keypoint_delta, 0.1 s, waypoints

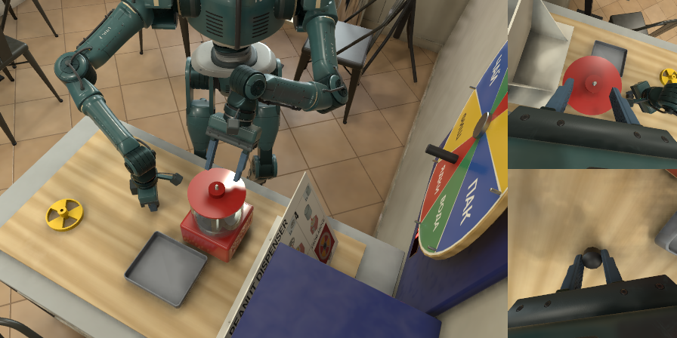R -235 1009 565, 0 100 0, 21 0 -98, 31. L -24 736 502, -22 83 -51, -91 0 41, 62. Base. Camera 1037, 5 82 57, 100 -6 0

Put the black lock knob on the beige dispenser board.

R500504500506501470494501530 L502499501498500499498500499 B500500500
